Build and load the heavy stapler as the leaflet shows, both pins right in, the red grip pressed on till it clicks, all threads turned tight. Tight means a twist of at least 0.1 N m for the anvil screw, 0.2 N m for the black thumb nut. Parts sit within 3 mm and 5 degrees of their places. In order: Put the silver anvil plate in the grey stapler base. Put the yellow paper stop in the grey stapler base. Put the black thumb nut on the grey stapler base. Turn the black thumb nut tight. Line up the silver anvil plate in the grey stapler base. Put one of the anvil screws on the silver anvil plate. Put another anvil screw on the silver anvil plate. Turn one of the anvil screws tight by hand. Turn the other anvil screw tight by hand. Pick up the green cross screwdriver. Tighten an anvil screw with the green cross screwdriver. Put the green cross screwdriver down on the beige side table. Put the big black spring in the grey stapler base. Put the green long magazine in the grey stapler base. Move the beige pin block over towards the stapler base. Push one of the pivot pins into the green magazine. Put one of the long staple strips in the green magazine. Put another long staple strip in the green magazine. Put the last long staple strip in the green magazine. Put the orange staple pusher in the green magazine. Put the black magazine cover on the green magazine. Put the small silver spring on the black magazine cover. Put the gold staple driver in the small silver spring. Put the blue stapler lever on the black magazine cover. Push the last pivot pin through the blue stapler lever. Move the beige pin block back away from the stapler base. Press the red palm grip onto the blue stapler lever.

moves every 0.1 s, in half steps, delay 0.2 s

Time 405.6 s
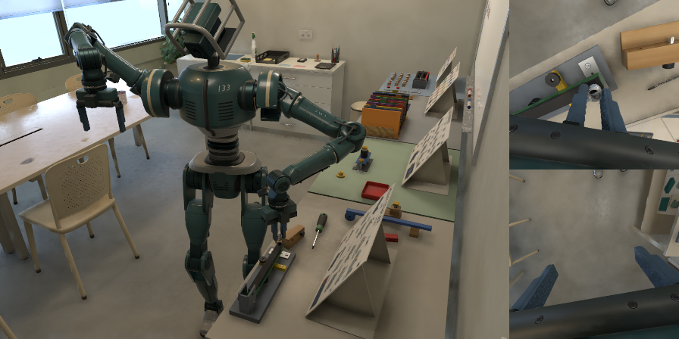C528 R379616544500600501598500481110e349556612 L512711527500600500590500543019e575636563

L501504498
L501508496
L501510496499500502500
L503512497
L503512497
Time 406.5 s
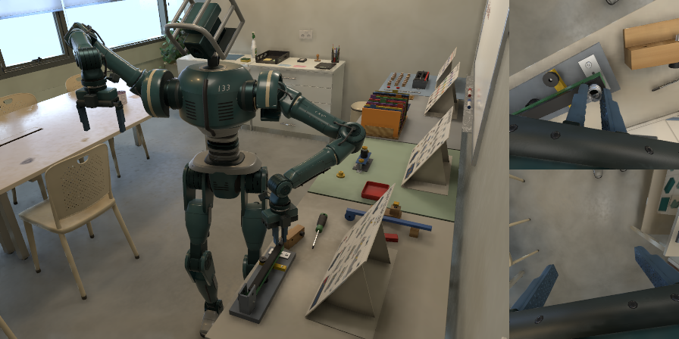C528 R379616544500600501598500481110e349556612 L513714525499600500590501543019e575636563

L500500500
hold
hold
hold
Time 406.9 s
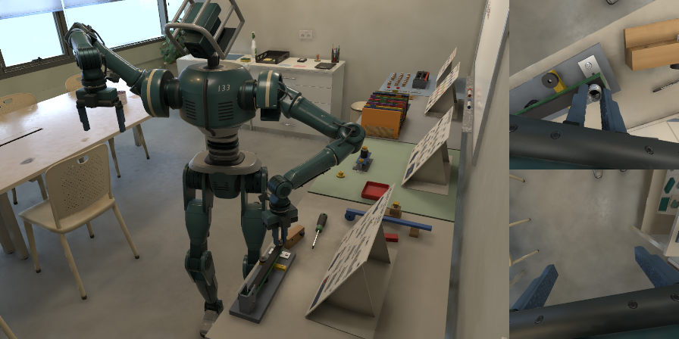C528 R379616544500600501598500481110e349556612 L513715526499600499590501543019e575637562

hold
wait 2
L500500500500502500500
L498498499
L498500499
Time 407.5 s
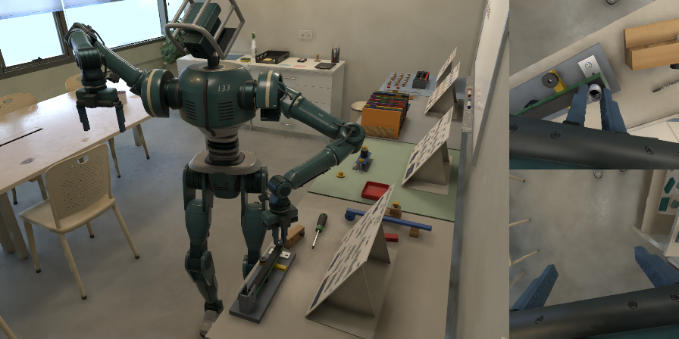C528 R379616544500600501598500481110e349556612 L513715525499600499590501543019e575637563

L498506499
L500508500
L500500500
hold
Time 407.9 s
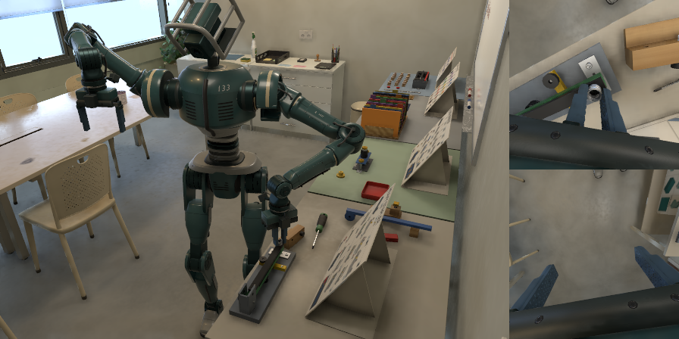C528 R379616544500600501598500481110e349556612 L512715525499600499591501542019e575637562

hold
hold
hold
hold
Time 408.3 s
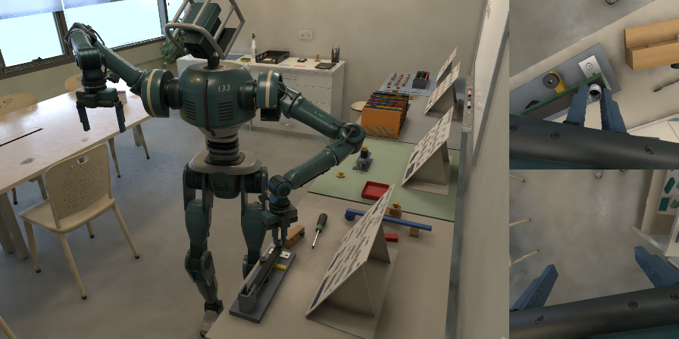C528 R379616544500600501598500481110e349556612 L512715525499600500591501542019e575637562

hold
L502500501
L501502503502498501500
L501504503
L501506503503500499500
L501508503
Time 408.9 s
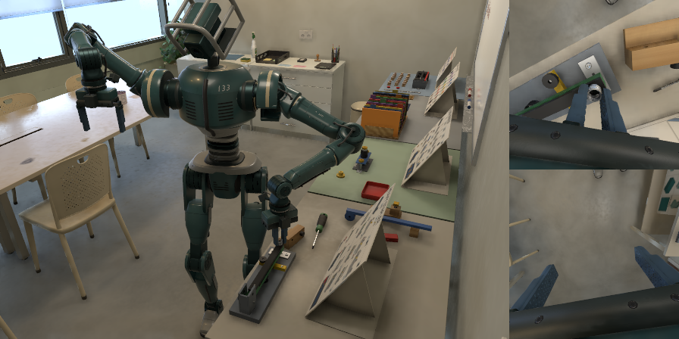C528 R379616544500600501598500481110e349556612 L512715526499600500590501543019e575637562

L500500500500500500500
hold
hold
hold
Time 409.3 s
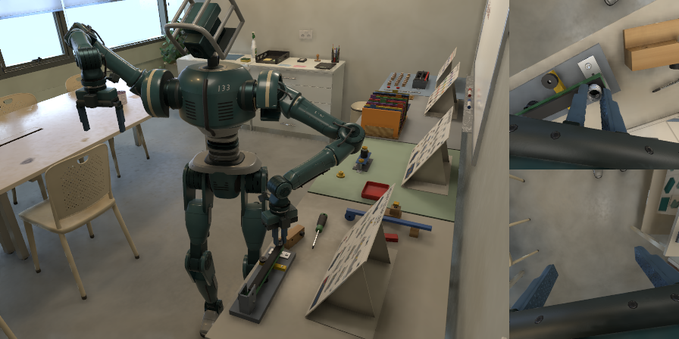C528 R379616544500600501598500481110e349556612 L512715526499600501590500543019e575637562

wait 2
L502500501
L501504503
L499506502
L500508500
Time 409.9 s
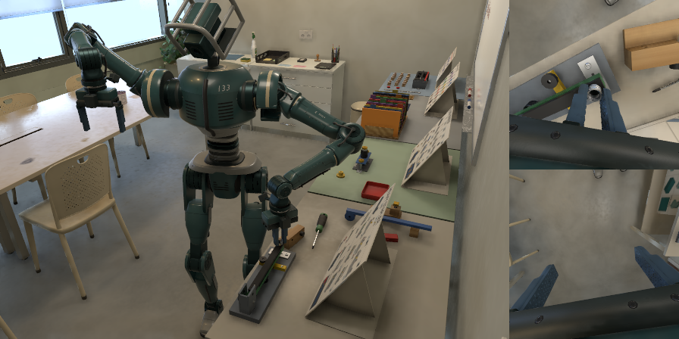C528 R379616544500600501598500481110e349556612 L513715526499600500590501543019e575637562

L501508498
L500508500
hold
L501508498502500501500
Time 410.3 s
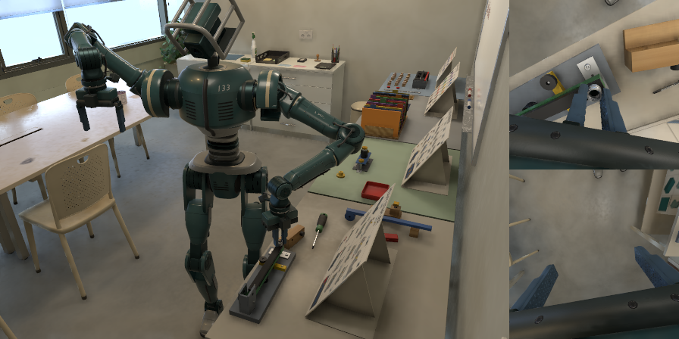C528 R379616544500600501598500481110e349556612 L513716526499600500590501543019e575637562

L501506498
L500506500
L497506501
L499506502
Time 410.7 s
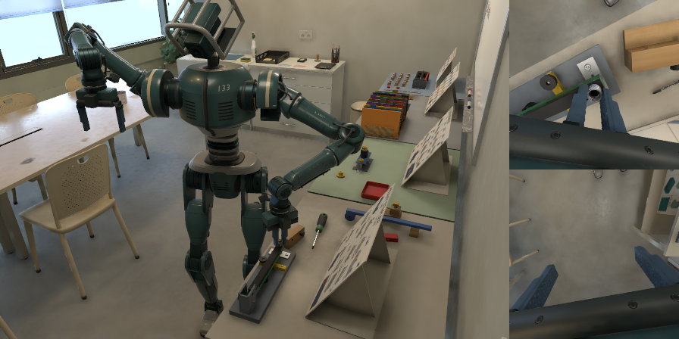C528 R379616544500600501598500481110e349556612 L513716526499600501590501543019e575637562

L502506501
hold
L503506503
L504508501
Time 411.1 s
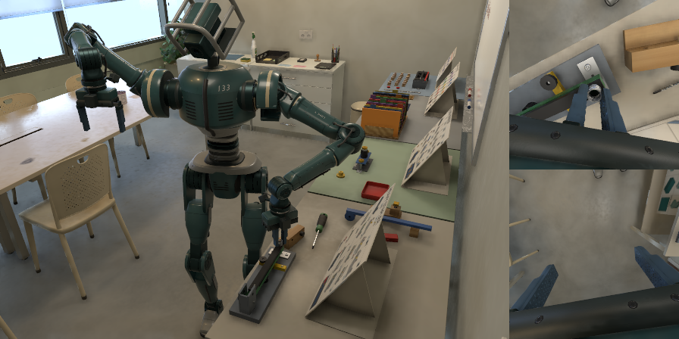C528 R379616544500600501598500481110e349556612 L513716526499600501590501543019e575637562

L503508499
L503506499
hold
L501506498
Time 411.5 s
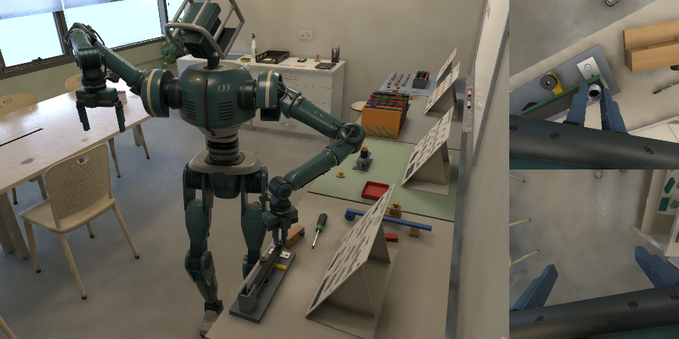C528 R379616544500600501598500481110e349556612 L513716526498600501590501543019e575637563

L499506497
hold
L498508499
L496506501
L497506503
L498506506
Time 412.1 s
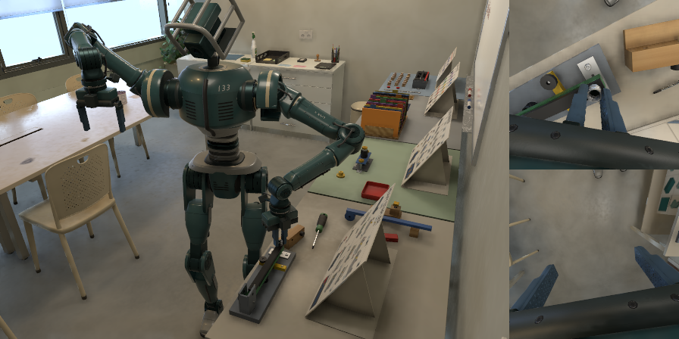C528 R379616544500600501598500481110e349556612 L512716526499600501590501543019e574637562

hold
L500506506
L502508507
L504508506
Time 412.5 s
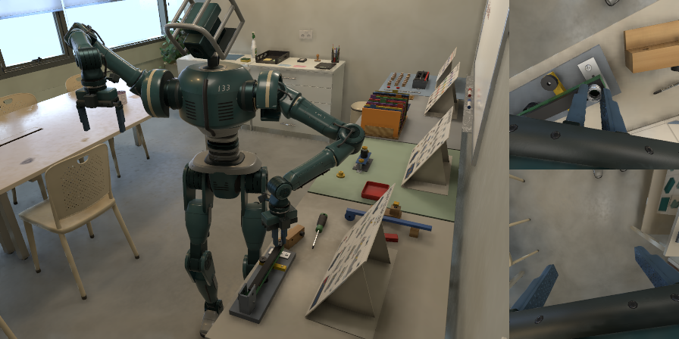C528 R379616544500600501598500481110e349556612 L512716526499600500590501543019e575637562

L506506506
L509508505
L508508501
hold
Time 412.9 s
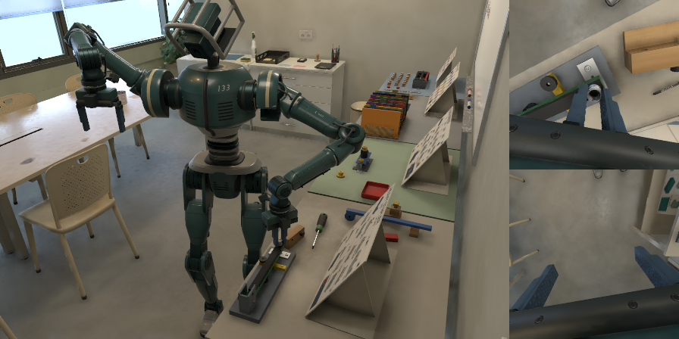C528 R379616544500600501598500481110e349556612 L512716526498600500590502543019e575637563

L509508499
L509508497
L508506496
L504506495
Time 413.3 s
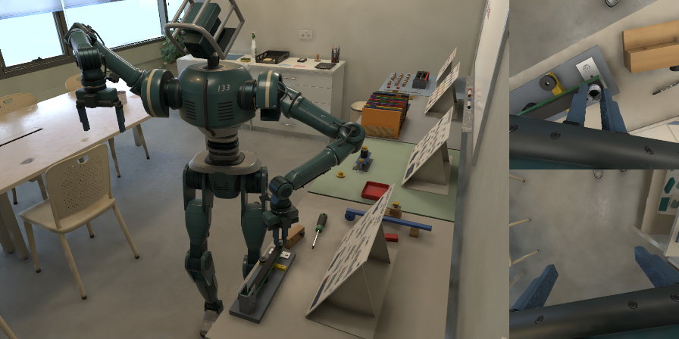C528 R379616544500600501598500481110e349556612 L513716526498600501590502543019e575637563

L502508494
L498506493
L496506494
L495506496
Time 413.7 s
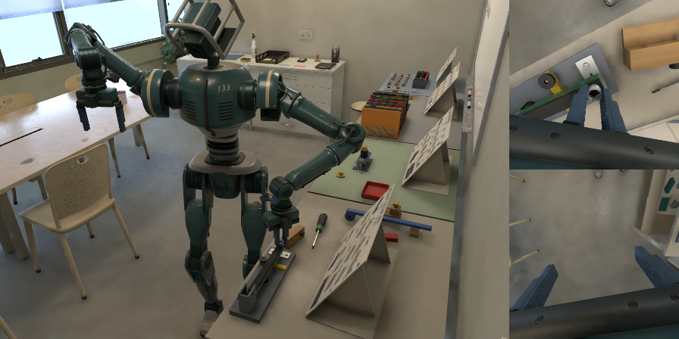C528 R379616544500600501598500481110e349556612 L513716526498600501590501543019e575637563

L493506496
L490506497
L489506496
L489506496
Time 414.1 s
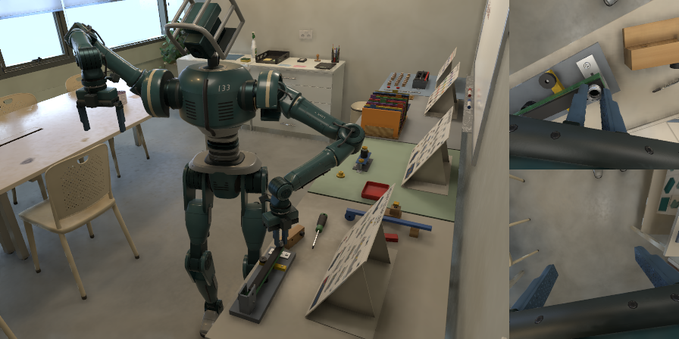C528 R380616545500600501598500481110e349556612 L513716525499600501590500543019e574637562

L489504496
L489504496
hold
hold
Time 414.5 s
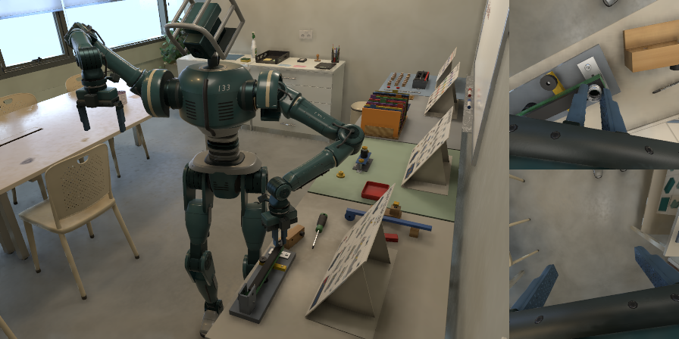C528 R380616545500600501598500481110e349556612 L512716526500600502590500543019e574638562

L493504496
L495504496
L496506499
hold
L500504500
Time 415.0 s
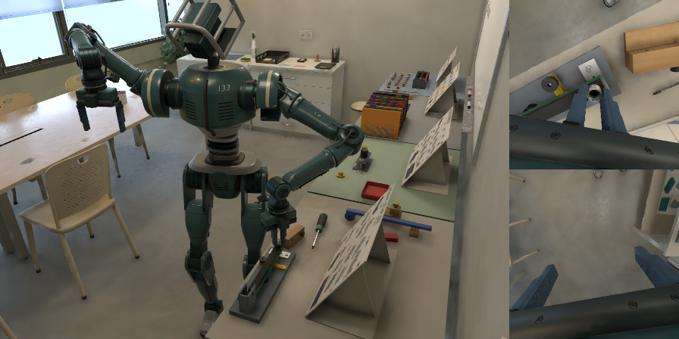C528 R379616544500600501598500481110e349556612 L512716526499600502590500543019e574638562

L502504501
L503506503
L504506506
L506506506
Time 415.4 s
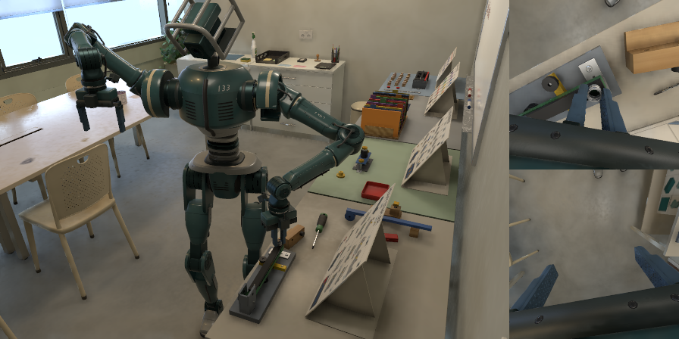C528 R379616544500600501598500481110e349556612 L512716526498600501590501543019e574637562

L509506505
L510508503
hold
L510506503
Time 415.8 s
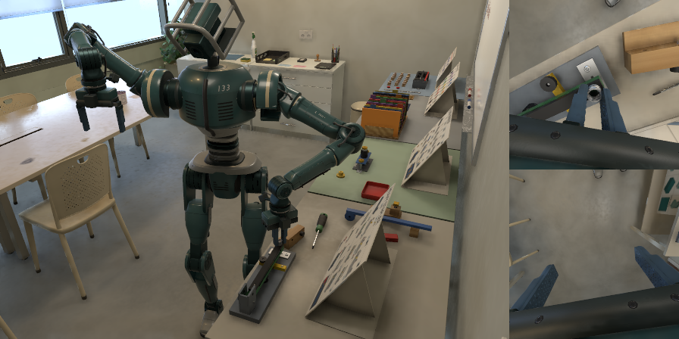C528 R379616544500600501598500481110e349556612 L512716527498600500590502543019e575637563

L512508502
L511508499
L507508498
hold
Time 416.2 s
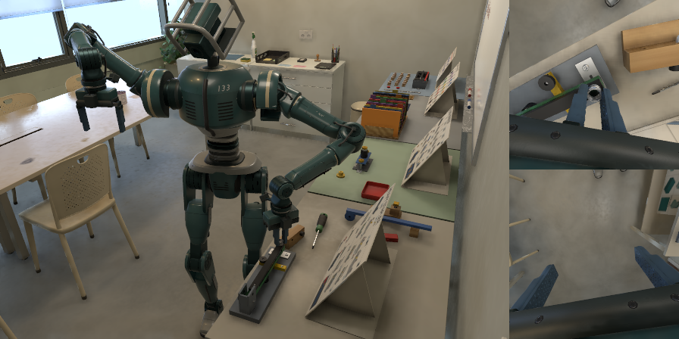C528 R379616544500600501598500481110e349556612 L513716526498600501590502543019e575637563

L503506497
L502506494
L502508492
L500506494
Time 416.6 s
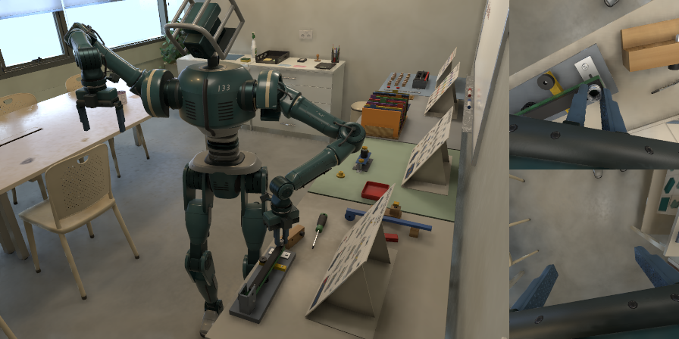C528 R379616544500600501598500481110e349556612 L514716526498600501590501543019e575637563

L498506493
L496506494
L494506494
L494506494
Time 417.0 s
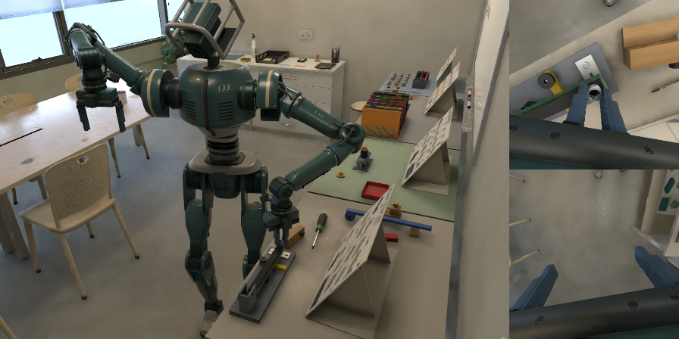C528 R379616545500600501598500481110e349556612 L514716526499600501590500543019e575637563

L492506493
L492504493
L489504494
hold
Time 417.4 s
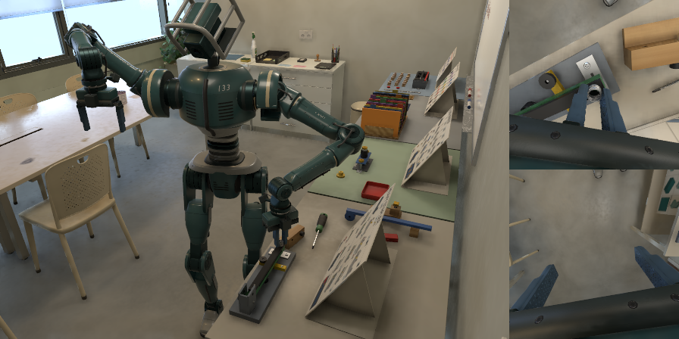C528 R380616545500600501598500481110e349556612 L513716525500600502590500543019e574637562

L493504496
L496504499
L498504499
L499504502
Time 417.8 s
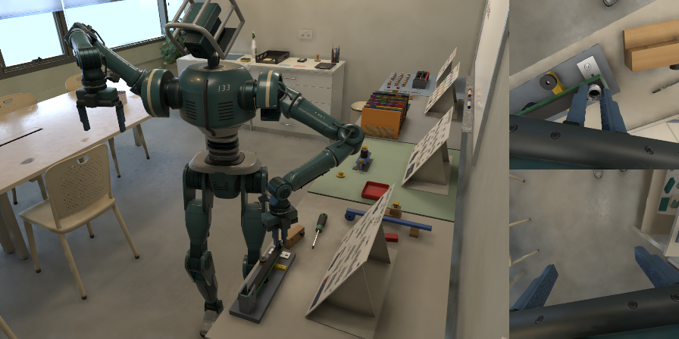C528 R379616545500600501598500481110e349556612 L513716526500600502590500543019e574638562

L501506503
hold
hold
hold
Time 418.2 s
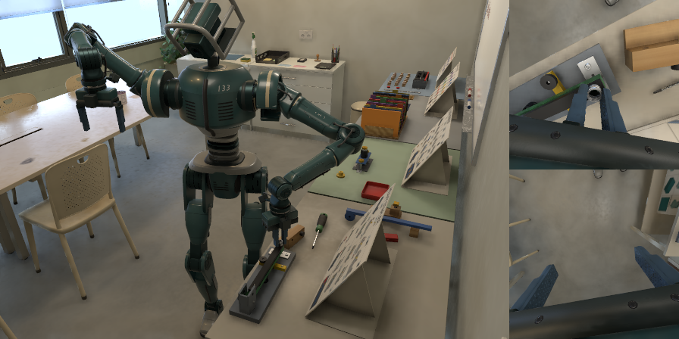C528 R379616544500600501598500481110e349556612 L513716526499600501590501543019e575637563

L499506504
hold
L498506506
L496508505
L498508508
L498506508
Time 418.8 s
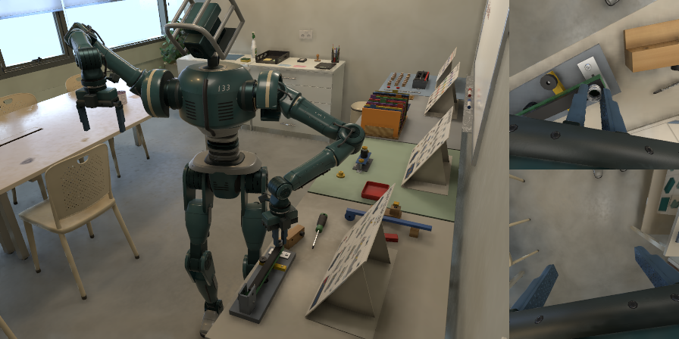C528 R379616544500600501598500481110e349556612 L512716526499600500590501543019e575637563

L498506506
hold
L499508508
L501508509
L503506509
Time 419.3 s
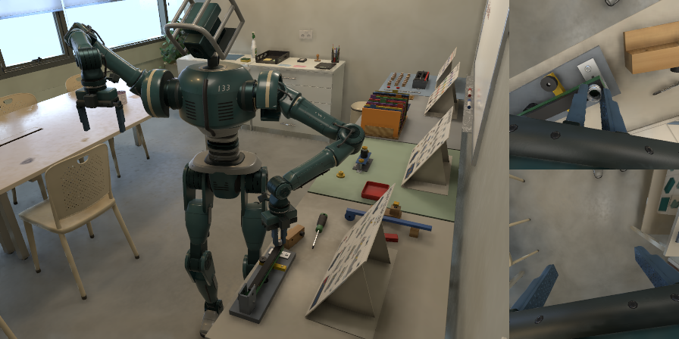C528 R379616544500600501598500481110e349556612 L512716526499600500590501543019e575637563

L506506508
L506508508
L508508507
L509508505
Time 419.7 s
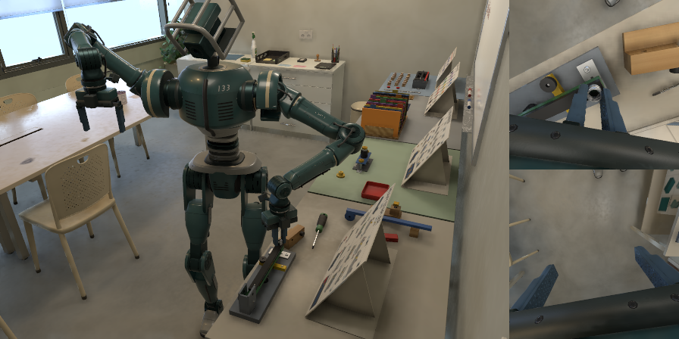C528 R379616544500600501598500481110e349556612 L512716527498600500590501543019e575637563

L510508503
L508508501
L508508501
hold
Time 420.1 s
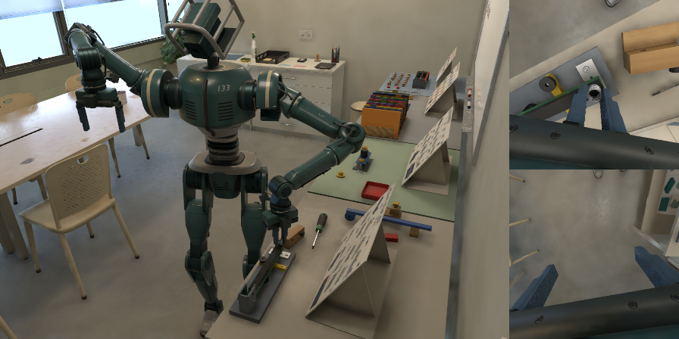C528 R379616544500600501598500481110e349556612 L513716527498600500590502543019e575637563

L507508498501502498500
L505506497501504498500
L503508497501500498500
L501506498501494498500
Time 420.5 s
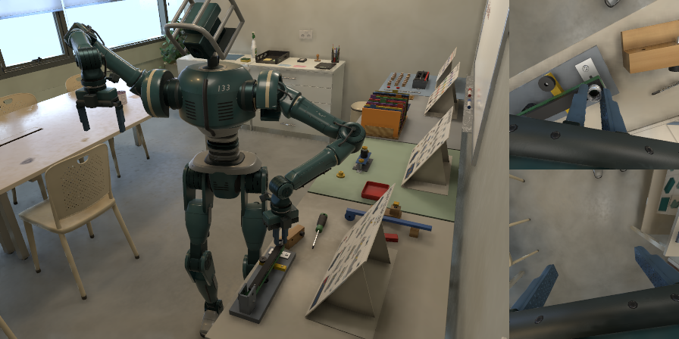C528 R379616544500600501598500481110e349556612 L513716527498600501590502543019e575637563

L501506498501492498500
L499506497500498500500
L497506497500504500500
L497506497500508500500
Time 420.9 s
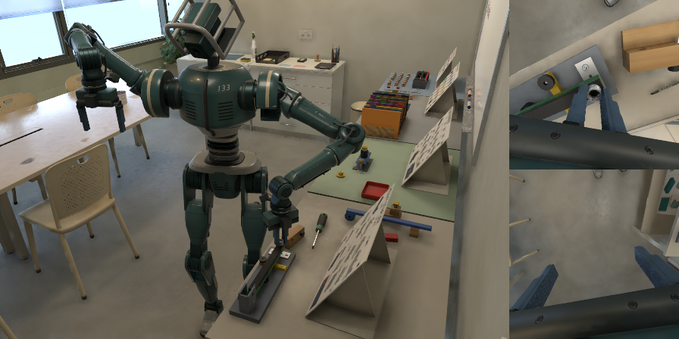C528 R379616544500600501598500481110e349556612 L513716527499600501590501544019e575637563

L498506499500504500500
L498506499500496500500
L497506501500492500500
L499506502500496500500
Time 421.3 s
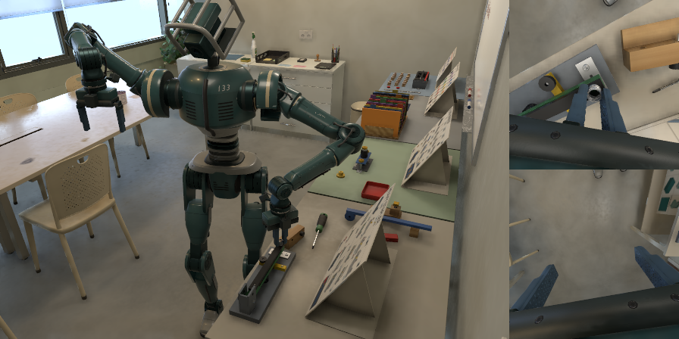C528 R379616544500600501598500481110e349556612 L513716526499600501591501542019e575637563

L500506500500504500500
L499506502502508501500
L501506503
L502506501500498500500
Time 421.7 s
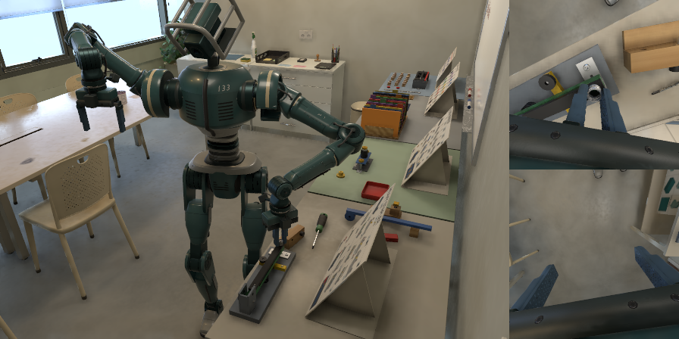C528 R379616544500600501598500481110e349556612 L513716526499600500590501543019e575637563

L502506501500494500500
L502506501500494500500
L504506501501500498500
L503506499501506498500
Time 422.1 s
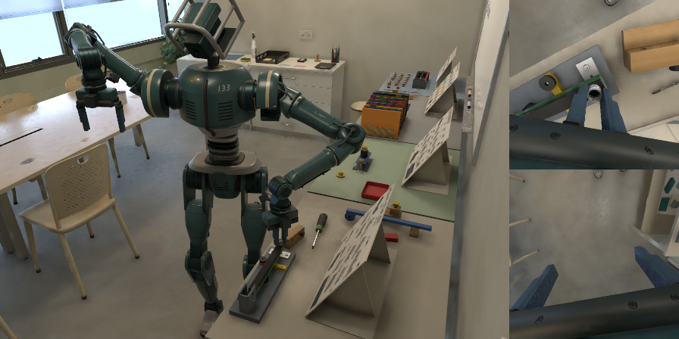C528 R379616544500600501598500481110e349556612 L513716526499600500590501543019e575637563

L503506499502506501500
L501508498500500500500
L500506500501494498500
L500506500501494498500
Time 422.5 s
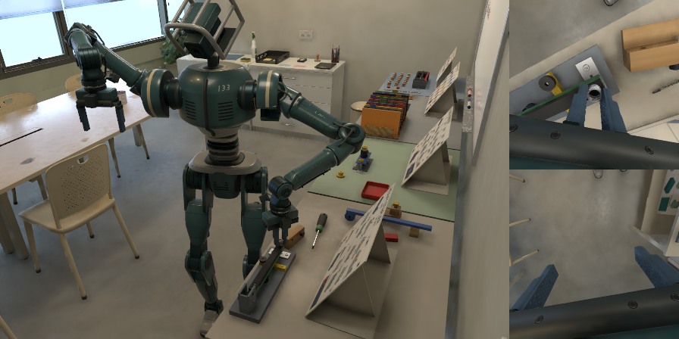C528 R379616544500600501598500481110e349556612 L513716526498600501591501542019e575637563

L501506498500498500500
L498506499500504500500
L497506501500508500500
L499506502500504500500
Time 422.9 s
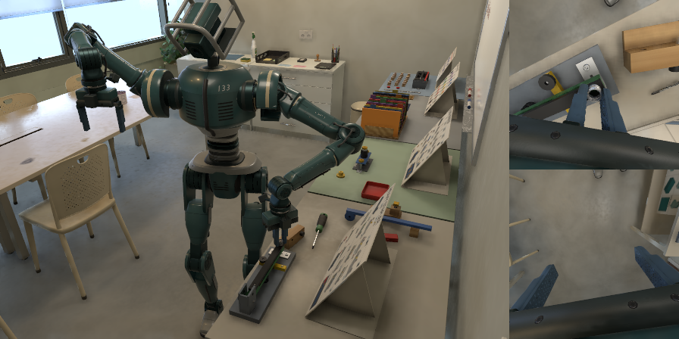C528 R379616544500600501598500481110e349556612 L513716526499600501590500544019e575637563

L501506503500496500500
L501506503502492501500
L501506503502496501500
L503506503500504500500
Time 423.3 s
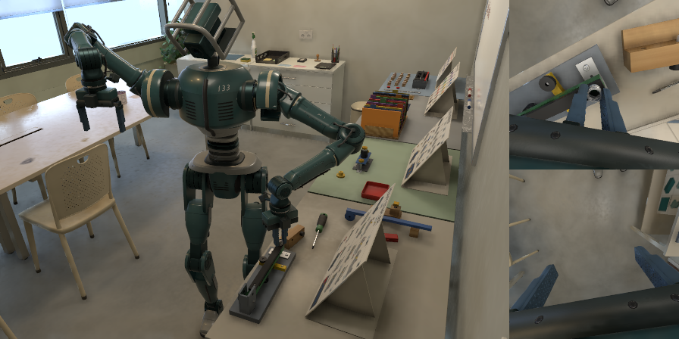C528 R379616544500600501598500481110e349556612 L513716526499600500590501543019e575637563

L503506503500508500500
L504506501
L506508500503498499500
L504506499501492498500
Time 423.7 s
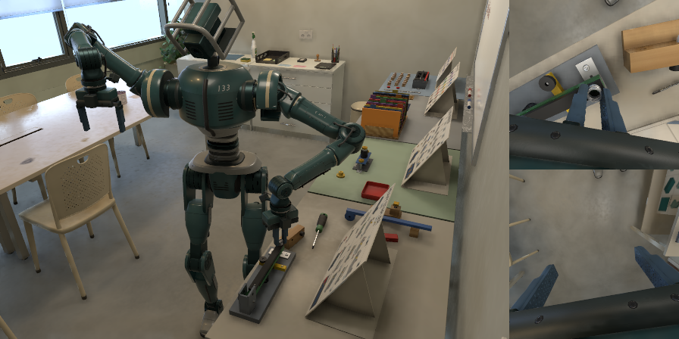C528 R379616544500600501598500481110e349556612 L513716527498600500591501543019e575637563

L503506497501494498500
L503508497501502498500
L504506495500506500500
L502506494
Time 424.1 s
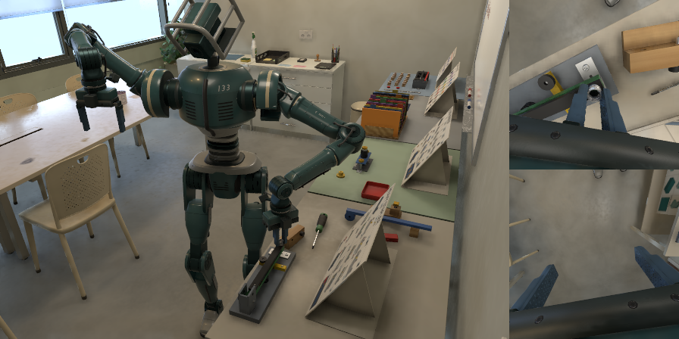C528 R379616544500600501598500481110e349556612 L513716527498600501590501544019e575637563

L497506495
L497506497501494498500
L497506497
L496506499500500500500
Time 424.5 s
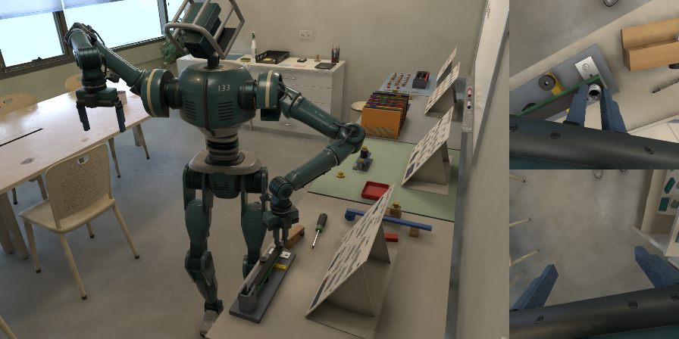C528 R379616544500600501598500481110e349556612 L513716526499600501591501542019e575637563

L496506501497506501500
L495506503499506502500
L495504503
L495506503502496501500
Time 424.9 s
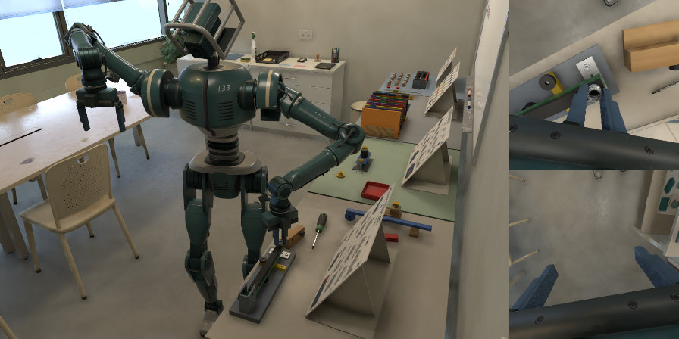C528 R379616544500600501598500481110e349556612 L513716526499600501591500543019e575637563

L498506506500492500500
L501506504500496500500
L503506505502504501500
L504506506502508501500
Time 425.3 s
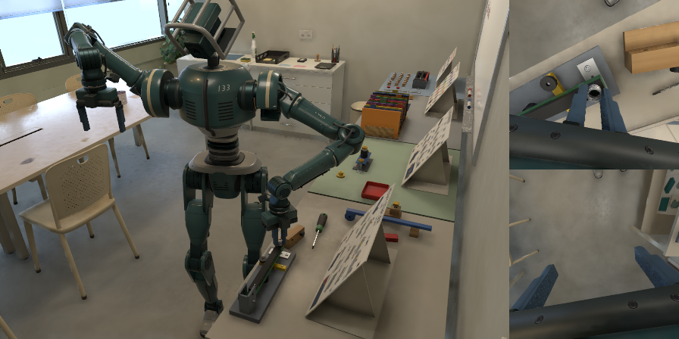C528 R379616544500600501598500481110e349556612 L512716526499600500590501544019e575638563

L505506504
L507506504501496498500
L508506502501492498500
hold
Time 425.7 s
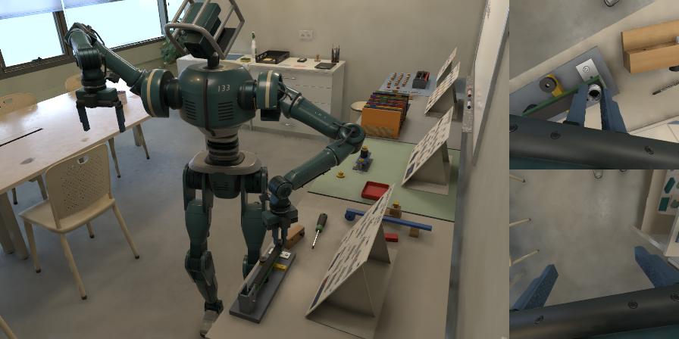C528 R379616544500600501598500481110e349556612 L513716527498600501591501542019e575637563

L508508501501502498500
L508508501501508498500
L509506499
L506506500501498498500
